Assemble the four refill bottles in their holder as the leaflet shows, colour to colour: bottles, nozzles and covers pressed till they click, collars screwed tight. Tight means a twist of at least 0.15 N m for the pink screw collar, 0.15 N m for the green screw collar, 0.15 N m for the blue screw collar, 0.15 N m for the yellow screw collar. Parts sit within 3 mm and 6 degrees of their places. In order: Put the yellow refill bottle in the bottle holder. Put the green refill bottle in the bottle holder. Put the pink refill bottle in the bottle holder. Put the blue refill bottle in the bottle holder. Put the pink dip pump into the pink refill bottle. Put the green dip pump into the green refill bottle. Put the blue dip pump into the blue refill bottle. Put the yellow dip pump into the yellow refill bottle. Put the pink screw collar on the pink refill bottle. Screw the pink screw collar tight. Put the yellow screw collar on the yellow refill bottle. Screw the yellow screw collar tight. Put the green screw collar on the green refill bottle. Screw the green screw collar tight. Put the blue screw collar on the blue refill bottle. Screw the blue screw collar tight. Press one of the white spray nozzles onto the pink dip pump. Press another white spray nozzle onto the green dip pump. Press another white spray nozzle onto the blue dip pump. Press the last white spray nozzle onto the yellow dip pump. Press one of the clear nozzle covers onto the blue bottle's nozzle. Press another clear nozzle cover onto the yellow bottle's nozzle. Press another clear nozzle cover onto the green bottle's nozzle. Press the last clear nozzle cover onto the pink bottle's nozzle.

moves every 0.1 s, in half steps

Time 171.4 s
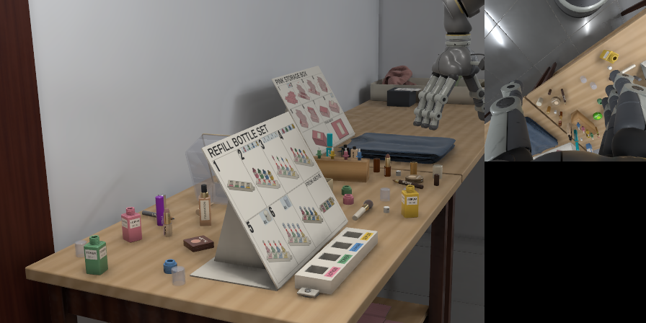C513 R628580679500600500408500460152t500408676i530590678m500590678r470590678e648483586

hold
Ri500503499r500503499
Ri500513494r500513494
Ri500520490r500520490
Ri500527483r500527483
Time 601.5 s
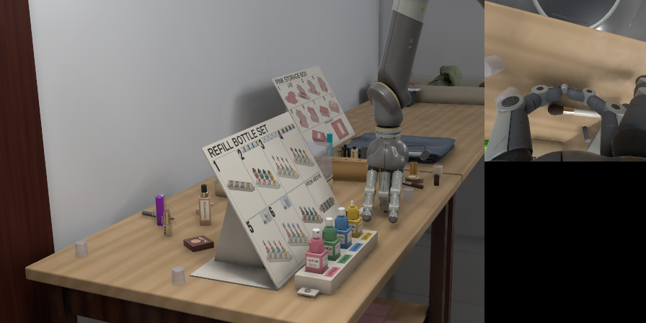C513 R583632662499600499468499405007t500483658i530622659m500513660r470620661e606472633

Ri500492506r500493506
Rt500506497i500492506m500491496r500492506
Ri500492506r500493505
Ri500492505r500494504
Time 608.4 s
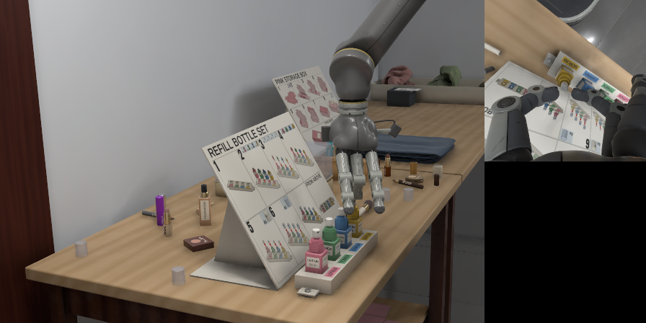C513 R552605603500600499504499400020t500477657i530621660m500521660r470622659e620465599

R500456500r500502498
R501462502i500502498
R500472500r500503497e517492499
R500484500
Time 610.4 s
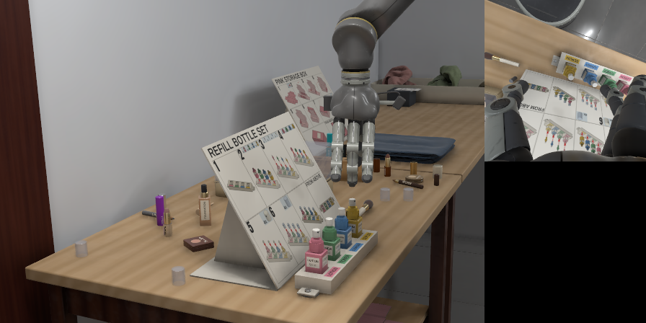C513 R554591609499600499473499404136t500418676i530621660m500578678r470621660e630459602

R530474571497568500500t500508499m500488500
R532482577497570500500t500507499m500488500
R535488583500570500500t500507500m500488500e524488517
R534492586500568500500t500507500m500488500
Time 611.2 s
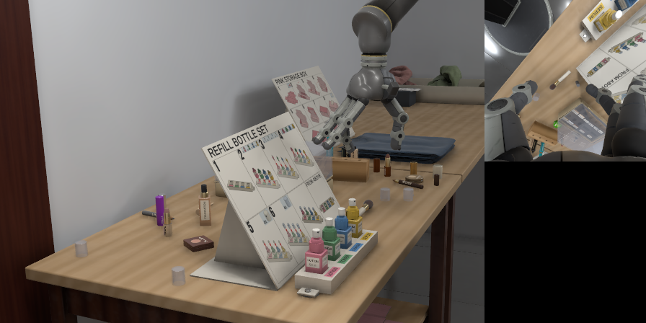C513 R570587646497600499402497480090t500436676i530621660m500549678r470621660e639454612

R537514589500570500500t500510500m500488500e484506500
R537518589501570502500t500510500m500488500e473510496
R536522587503568500500t500510500m500488500e462514498
R534528586503568500500t500509500m500495500e448518499
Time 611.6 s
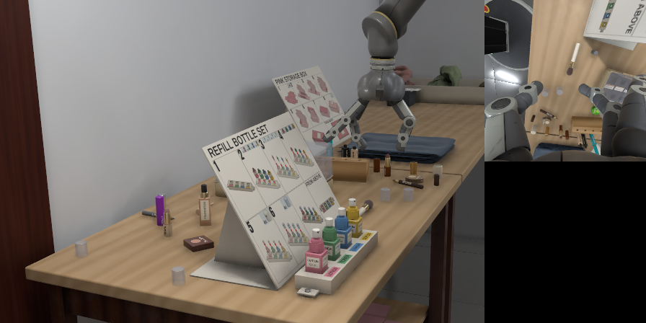C513 R578592666496600501406496534065t500447676i530621660m500535678r470621660e633456612

R535536583501568502500t500511500m500495500e437526503
R534542579501568502500t500512500
R529554572501568502500t500512500
R522566562501566502500t500512500
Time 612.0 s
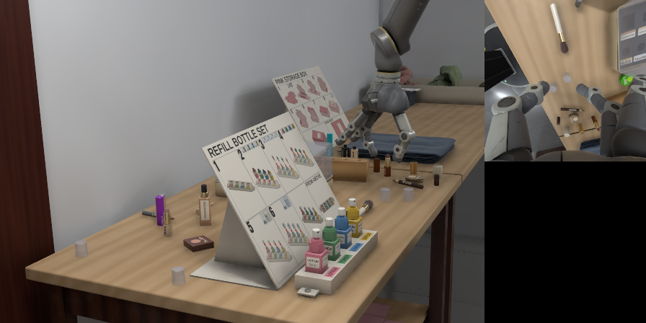C513 R585603683497600503437496578049t500459676i530621660m500532678r470621660e617464615

R517574543503554500500t500503499i500503497m500493499r500503497
R511574522503540500500t500512497i500501499m500479494r500501499
R505562506501520502500t500503499i500504496m500497499r500504496
R502546499t500503501m500507502r500503497e470526514
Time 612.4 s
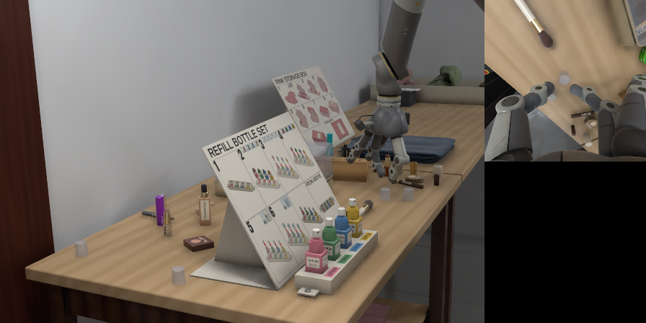C513 R587618688498600504459495591031t500467675i530620661m500521676r470620662e603474621

R502524499i500505496e483514504
R499508498500500500500t500500501r500503497e496504501
Ri500505496r500503497e501498502
Ri500502498r500506494
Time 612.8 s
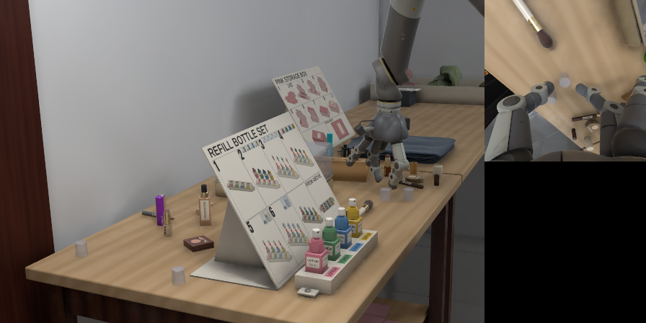C513 R587620688498600504459495591040t500467676i530625657m500530678r470617663e600476621

hold
R500512500i500501499
R501524502t500501500i500502498m500499500
R501528502t500504499i500501499m500493498r500505496
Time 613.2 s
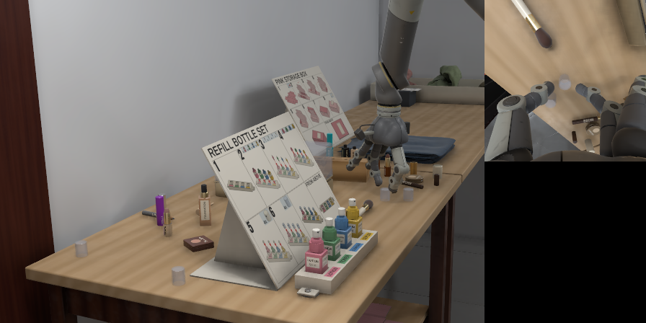C513 R587624688498600504458495591039t500467676i530623659m500530678r470619662e599477623

R500528500t500504500i500502498m500496500r500506495
R500522500t500505500m500495500
R500512500501500502500t500504500m500497501
R500506500t500505500m500495500
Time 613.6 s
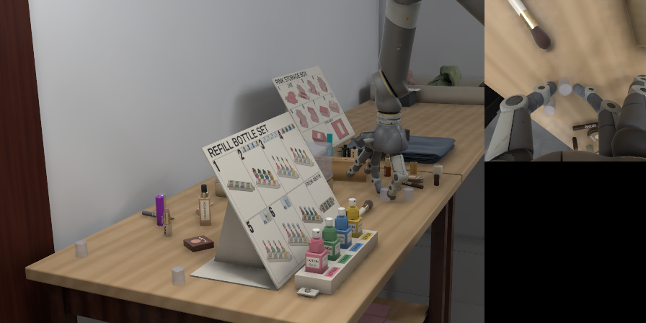C513 R587628688498600505459495591028t500472676i530622660m500524678r470624658e597480626

Rt500505500m500495500
R500502500t500505500m500495500
Rt500501500m500498500
Rt500508497i500501499m500487495r500498502
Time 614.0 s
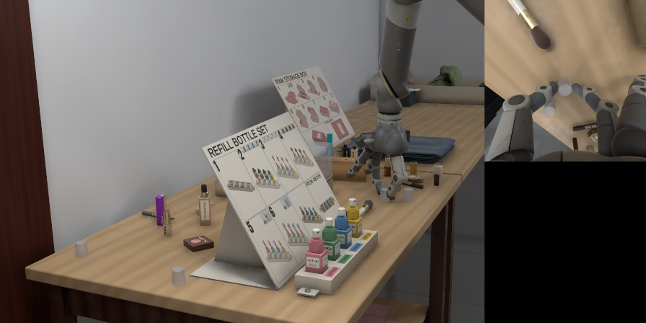C513 R587628688497600505459494591023t500475676i530622660m500521679r470624657e597480626

Rt500515494i500497502m500475489r500494505
R500496500t500520492i500493505m500469485r500491508
R499474498500508500500i500492506m500471486r500492507
R495450494500518500500t500520492i500495503m500470486r500492506
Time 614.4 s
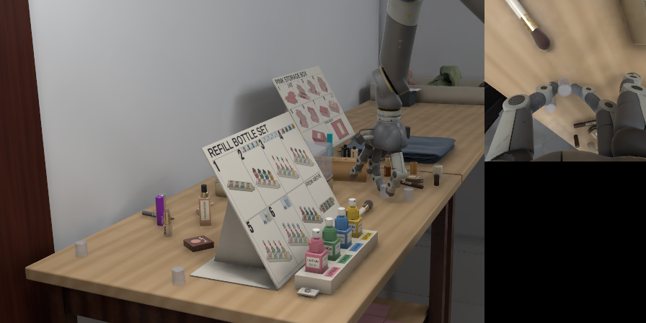C513 R587624688498600505463494593019t500476675i530609669m500519677r470616665e598479624

R485436479500534500500i500499501r500493505e518484428
R474430465499548498500i500501499r500495503
R464434450499556498500
R456442438502560499500
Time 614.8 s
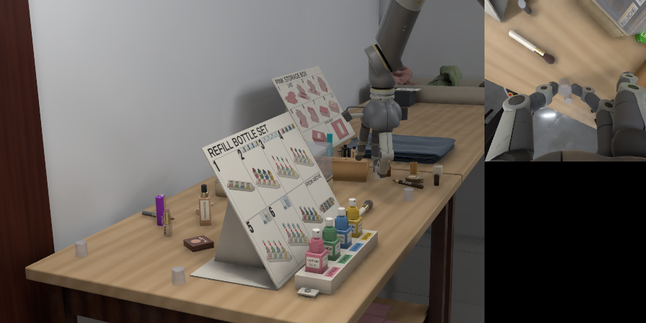C513 R581609679499600505500495600019t500477675i530605672m500519677r470604673e602476606

R451452429502562499500i500503498r500504498
R447458420499562498500e509534394
R446466415497560500500e510540399
R447472411500560500500
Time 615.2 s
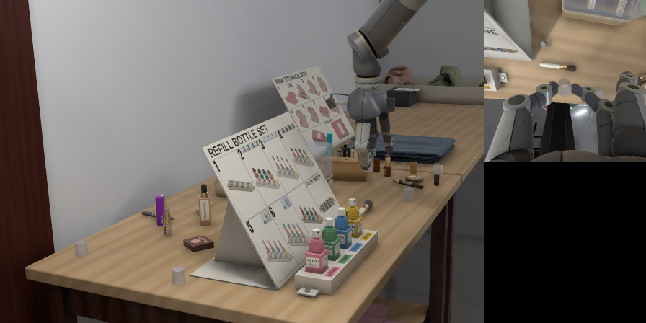C513 R569600661502600505545495589019t500477675i530605672m500519677r470608671e605482583

R448476408500558500500i500503498r500499500
R451480406497556500500
R454484406497556500500r500497501
R457486404500554500500r500495503
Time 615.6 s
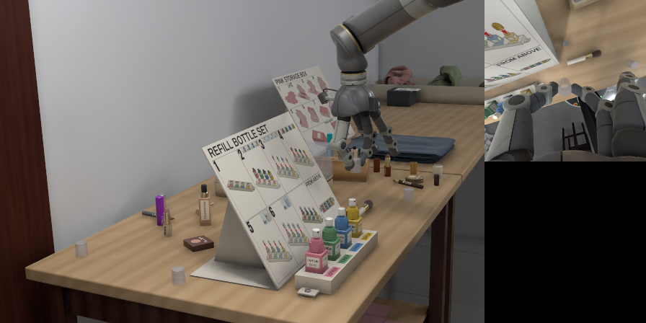C513 R559596640504600504579494561019t500477675i530605672m500519677r470605672e610492564

R458490399500552500500r500494503
R463494401498550501500r500494503
R465496401497550500500
R467498397497550500500r500496502e523554450
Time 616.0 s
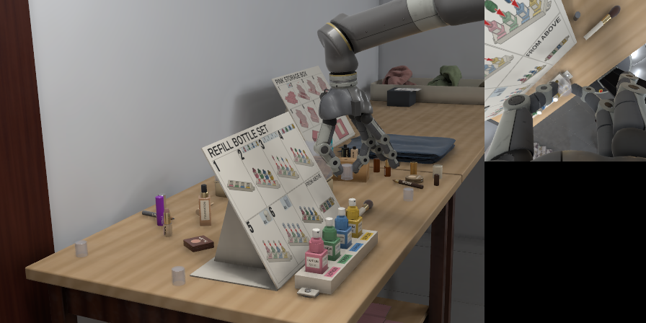C513 R551594618505600502597494525019t500477675i530605672m500519677r470599675e616503551

R469502396498548501500
R472506396498548501500
R478510404497548500500
R483516413497546500500
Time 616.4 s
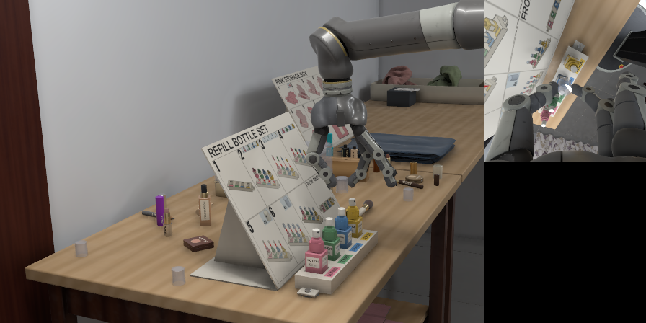C513 R545595596505600500599495488019t500477675i530605672m500519677r470596676e622515540

R486518433498538501500
R493516460500528500500
R497512484499516498500
R499508496497506500500
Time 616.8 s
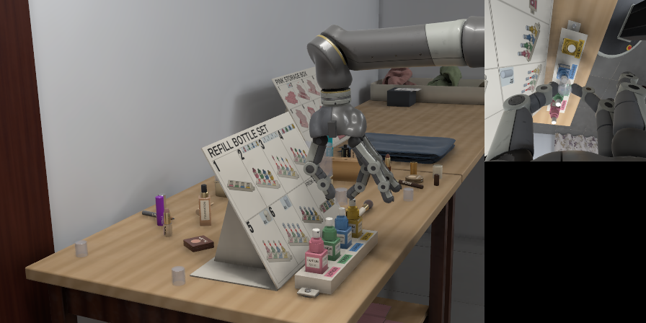C513 R544599588506600499595494469019t500477675i530605672m500519677r470596676e624523537

R500502500
hold
hold
Rt500528487m500459477
R500504500t500531485m500455474r500499500
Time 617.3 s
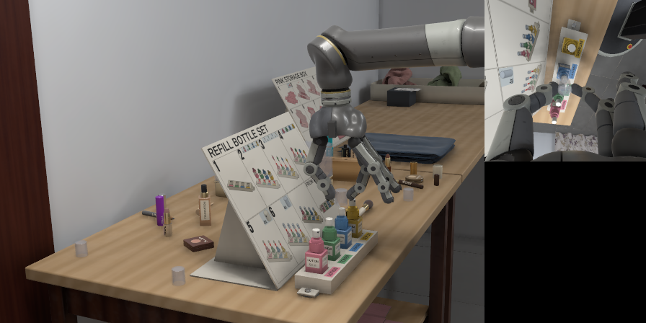C513 R544599587505600498595495469019t500477675i530605672m500519677r470596676e624523537

R501506502t500531485m500454473
R501510502t500531485r500499500
R500510500
R500510500
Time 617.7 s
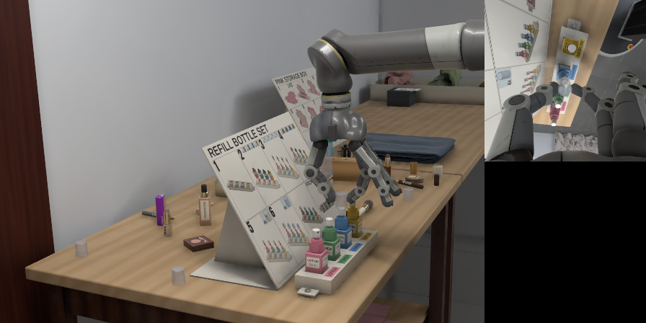C513 R544601587505600498595494470018t500477675i530605672m500519677r470595676e624524536

R501512502
R501512502
R500510500
R500510500
